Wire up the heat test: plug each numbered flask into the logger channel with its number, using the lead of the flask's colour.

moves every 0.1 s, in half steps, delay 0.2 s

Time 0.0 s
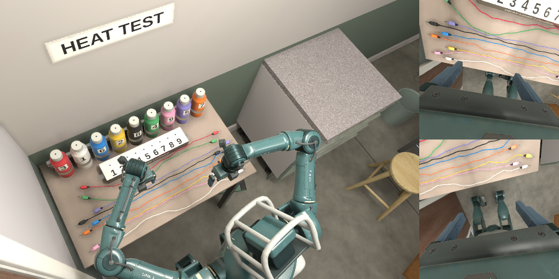C562 R557804364500600500585500553110e628761389 L478827356501600500585499553110e464781283

hold
R500494500 L500494500
R500482500e500482500 L500482500e500482500
R500464500e500464500 L500464500e500464500
R500452500e500454500 L500450500e500454500
R500450500e498454499 L500450500e502454501
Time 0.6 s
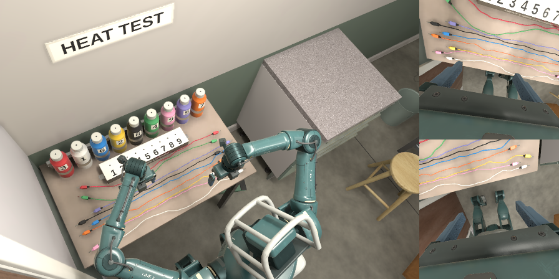C562 R557801364500600500585500553110e628760389 L478824356501600500585499553110e464780283

R500452500e498456499 L500454500e500456500
R500458500e500458500 L500458500e500458500
R500466500e502460501 L500466500e498460499
R500482500e500472503 L500482500e498472499
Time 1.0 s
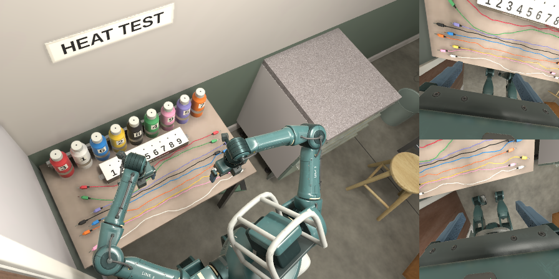C562 R557790364500600500585500553110e628750389 L478813356501600500585499553110e464770283

L500496500
hold
hold
hold
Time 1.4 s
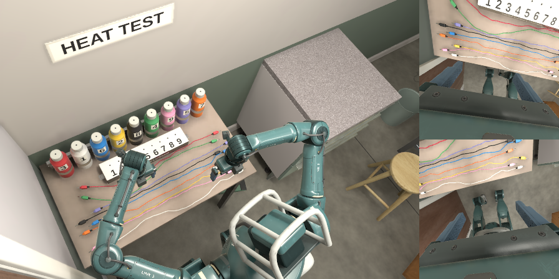C562 R557787364500600500585500553110e628744389 L478810356501600500585499553110e464764283

hold
B505497505
B515491515
B529484528
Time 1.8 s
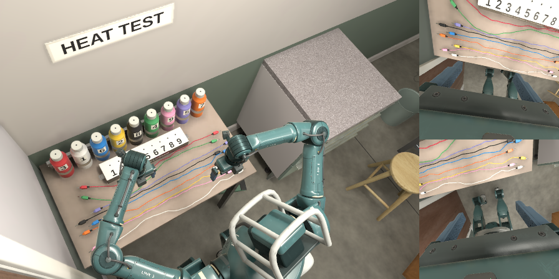C562 R557787364500600500585500553110e628744389 L478810356501600500585499553110e464764283

B541479539
B549475547
B551474549
B549475547
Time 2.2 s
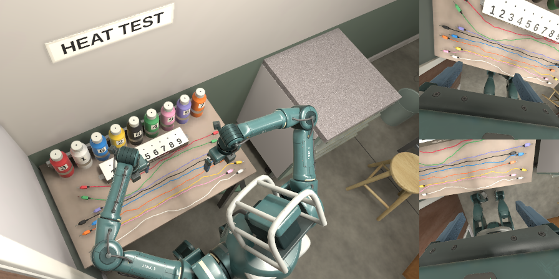C562 R549787376500600500579500561110e619744404 L470810361501600500580499561110e463764286

B542478540
R500498497 B532483531
B518490518
hold
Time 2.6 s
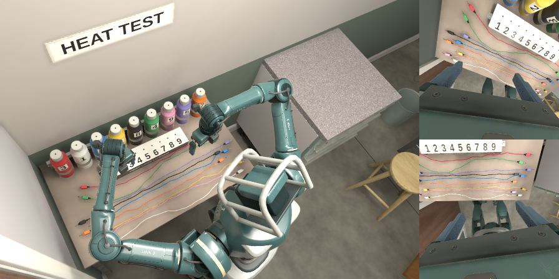C562 R534787392500600500571500571110e599744430 L459810367501600500571499570110e461764292

hold
hold
hold
hold
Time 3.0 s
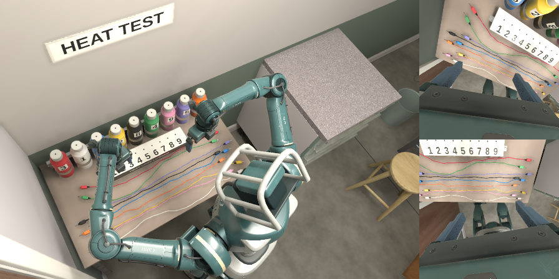C562 R532787394500600500569500572110e594744435 L457810367501600500569499572110e461764293

hold
hold
E495497
E480489
E465480
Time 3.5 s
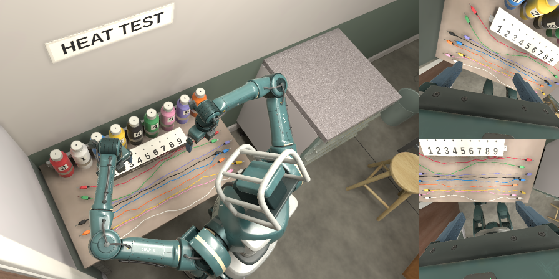C562 R532787394500600500569500572110e595744435 L457810367501600500570499572110e461764293

E463479
hold
hold
hold
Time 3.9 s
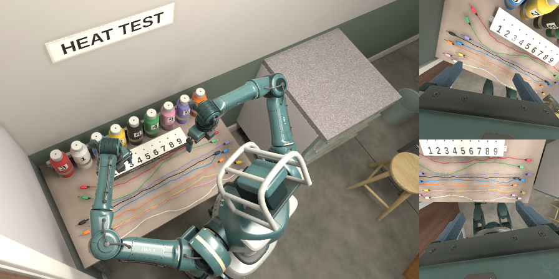C562 R532787394500600500569500572110e594744435 L457810367501600500570499572110e461764293

hold
hold
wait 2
R501506501493506498460 L500500500500504497460
R501512501484514498460 L500500500500508497460
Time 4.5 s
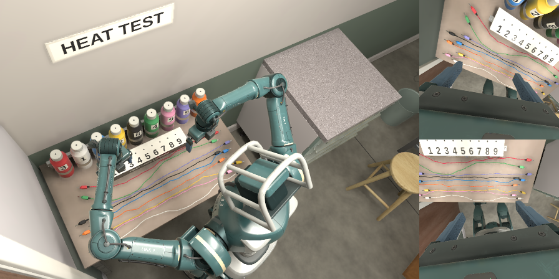C562 R532787394500600500569500572110e594744435 L457810367501600500570499572110e461764293

R501520504475524500460 L500502500500514494460
R500524506466532499460 L501502499500520494460
R496530507459540498460 L501504499502524493460
R491532508456544495460 L500506500502526493460
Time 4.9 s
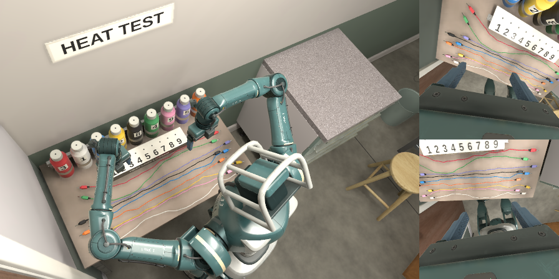C562 R532789394500599490576507565090e597748438 L457810367503600500574498568091e461765293

R490534510455546494460 L500510500500528492460
R486534511453548492460e541550525 L497512500502530493460
R484534512453550492466e542548521 L497514500503528494464
R481534515456550492500 L496516499501528496500
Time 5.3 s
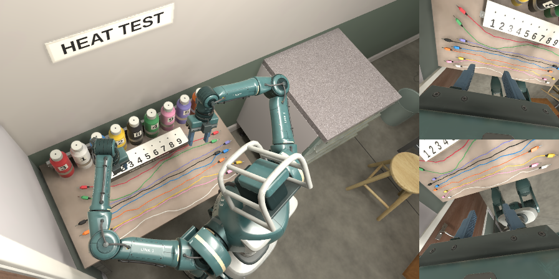C562 R531796396495591460592520533054e603759445 L457811367509600500585493552055e460767293

R478534518458550491500 L493518498500528497500
R477536522458552491500 L492522500500530497500
R476538524459552489500 L492524500501530499500
R475538526461552488500 L492524500503530500500e499506501
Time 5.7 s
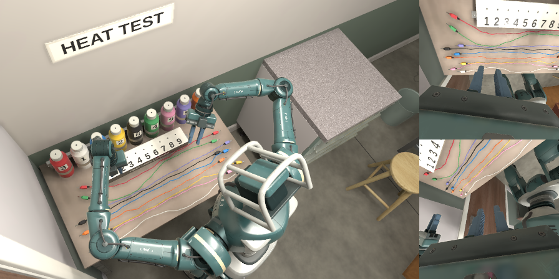C562 R527803399481575436598518491020e611769449 L456815367512599499594489533019e460770294

R473540529461554488500 L490528498503528500500
R471544533462554489500 L487530498501528501500
R472546538462554489500e533530499 L486532497500530503500
R474548539463554488500 L486530497500530503500
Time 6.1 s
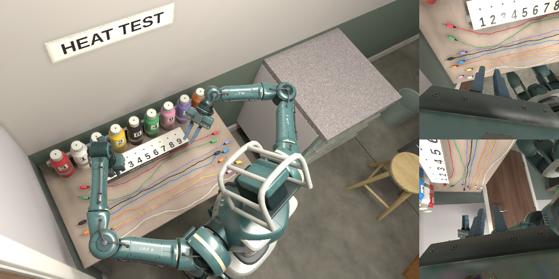C562 R522812405459556428587500451020e619779450 L454820367512599498599488512019e459772294

R475548541466556488500 L487532498500528503500
R475548543466556488500 L486532500501528504500
R478548546465558489500 L483532500501528504500
R481546544468556490500 L482532498500528506500
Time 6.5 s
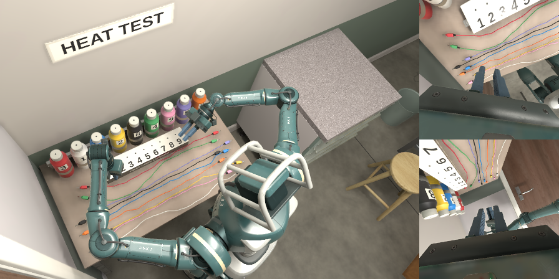C562 R516822413435542436560476423020e626785450 L451827366510599496599490490019e459775295

R484544544468558490500 L483532500500530506500
R487542544468558490500 L483532500500530506500
R491538542468558490500 L482530498498528507500
R494532537468556490500 L484530498498528507500
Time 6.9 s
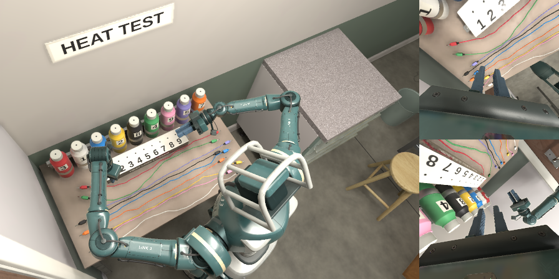C562 R511832422416535459522452415020e630791449 L448834366505600495595493469019e458778295

R498528535468556490500 L483530500498528507500e500504503
R502528534466558488500 L482530501498528507500e500504506
R511530534468558484500 L480530502498528507500e500506506
R518534533471558481500 L480530500498528507500
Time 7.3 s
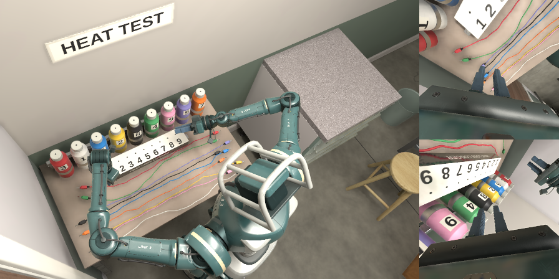C562 R510839431407535488483432429020e630791449 L444841366499600493586497449019e458780296

R526540533474556478500e477496502 L479528501498528510500
R533548535475556474500 L479530501497528511500
R542550535478556471500 L479530504496528510500
R546550533481556469500 L476530504496526510500
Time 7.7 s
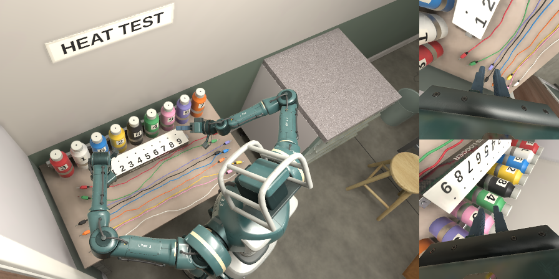C562 R514846438414548517450423460020e626789450 L440847366492599493574501432019e458782297

R555552533484556466500 L476530504494526511500
R560552536488556464500 L476530504493526513500
R563548534489556463500 L476532504494524514500
R566544531491556462500e453496501 L474534505494524514500e500504514
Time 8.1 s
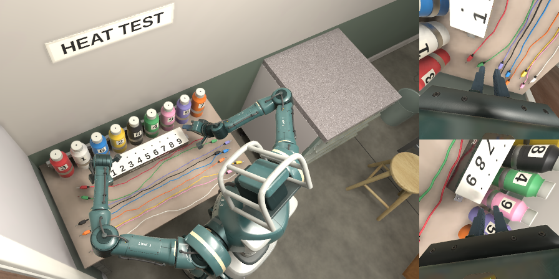C562 R524857445440569539424435498020e620788450 L435853367483598492558504419019e458784299

R566538528494556459500e446494499 L473534507493524515500
R566534525495556460500 L473532509491524517500
R563528520496554462500 L474532508491522517500
R561522511498554460500 L474532511491520517500
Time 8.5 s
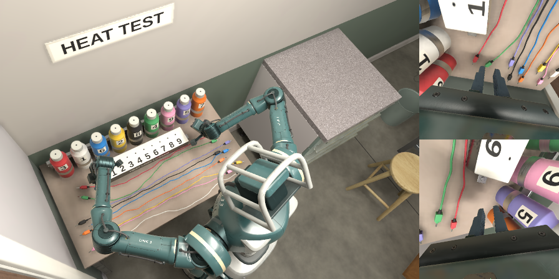C562 R538867452480584551416459535020e611787450 L430861368471595491542505409019e459786302

R554518504498556460500 L476534512491520520500
R550514497496556462500 L476534515491520520500
R540510489495548466500 L480530514493518518500
R529506486495540472500 L484522512494514517500
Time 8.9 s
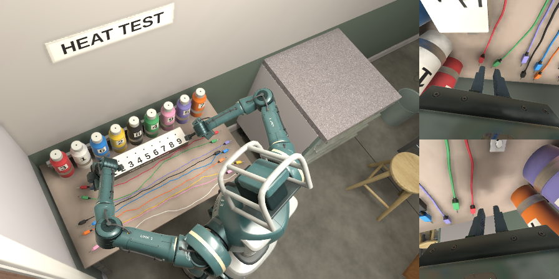C562 R550872455526584548429483568020e600791449 L424868370457590491526503404019e460789307

R520504489496532479500 L489516508496510513500
R513504490497522486500 L491512508497506508500
R506502494499510493500 L496506504
hold
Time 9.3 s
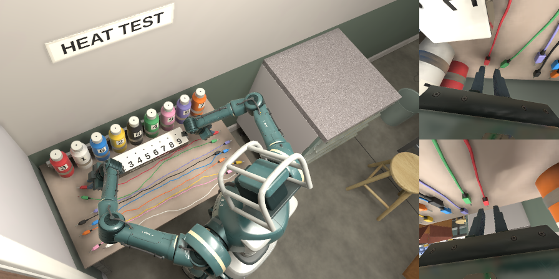C562 R557873452556576532452498587020e592796446 L421873373446584492515501401019e461793311

L500500500
hold
R501502501 L499502501500502500500
R513510507501498501500e506496503 L484512498500502497500
R524522513503496500500 L470524495
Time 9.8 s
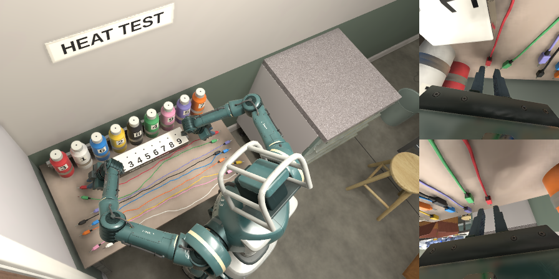C562 R558874452560574529456500590020e590797446 L420874373445583492515500401019e461793312

R527528516503494500500 L466534497501502496500
R525532515500496500500 L470536498
R515530510 L482532498500502497500
R507526504 L492526500
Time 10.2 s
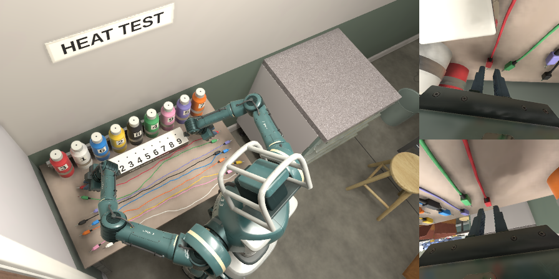C562 R562878454559574532453499588020e593797446 L415879373446584493513500401019e462796313

R501522501 L497522500
R500516500 L500516500
R500510500 L500508500
hold
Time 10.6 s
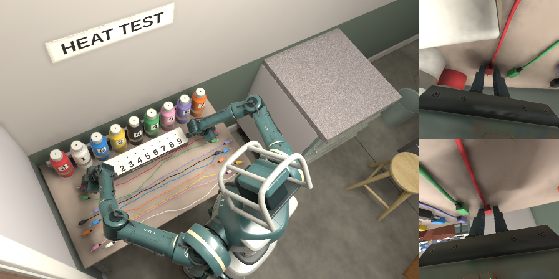C562 R564883455559574532453499588020e594800446 L412885373447585493512500401019e463800315

hold
R500510500499498501480 L500506500500500500481
hold
hold
hold
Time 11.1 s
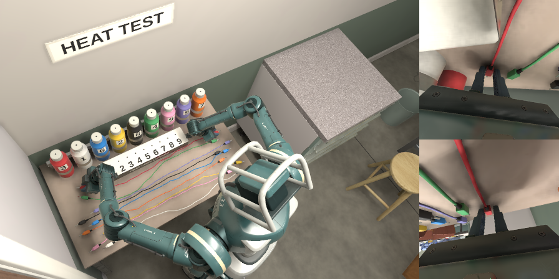C562 R564883455559574532452500588016e593800446 L412885373447584494512500401015e463801315

hold
hold
R493488501498504507500 L503484503499490496500
R489464500496508513500 L507458504502480493500
R485434495491514520500 L508426506504466490500e498460510
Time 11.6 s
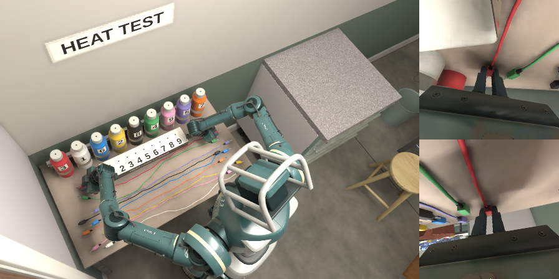C562 R564883455559574532452500588013e593800446 L413885372447585493513500401013e463801315

R480418491488520522500 L508412500504456487500e501454518
R473418492490522524500 L506414500506452483500
R475428494491520522500 L504426499509454480500
R473434495493520521500e528466506 L501432496512454480500
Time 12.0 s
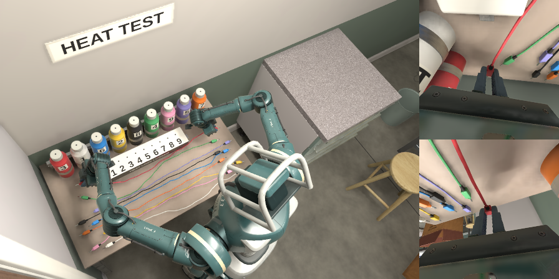C562 R560869454550584521463499593013e600793449 L414869373457589483539501408013e463794317

R473438495494520523500e524470505 L500438494513454482500
R473444495494518523500e524474502 L499444496516454482500
R473448498494518523500 L497446497517454483500
R473452498495520521500 L497450497520456483500
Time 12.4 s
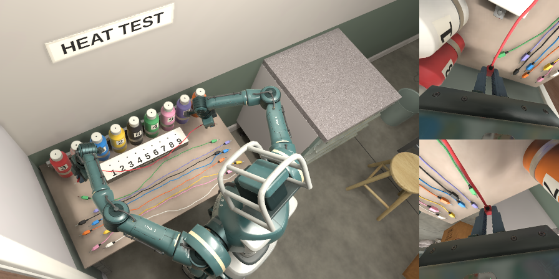C562 R555855453537592510477499597013e606786450 L414855373477595480568500426013e464789320

R470450498497520523500 L494450497521456485500
R470454498498518524500 L493454496521456488500
R468456498498518524500 L494456497523456489500
R468460498500518523500 L493456498526456492500
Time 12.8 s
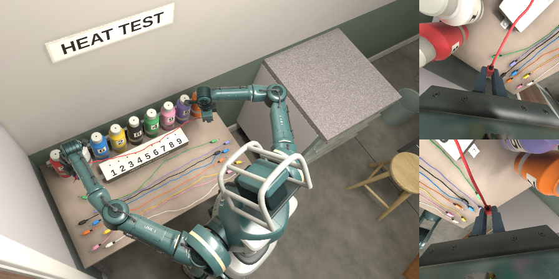C562 R549844452522597502491499600013e611782450 L413844372494599489588500453013e464786320

R466460499500518523500 L490458501527454493500
R463462499501518524500 L490460504526456495500e491482456
R462464501501518524500 L489460505526456498500
R460466499502518526500 L487460507527456499500
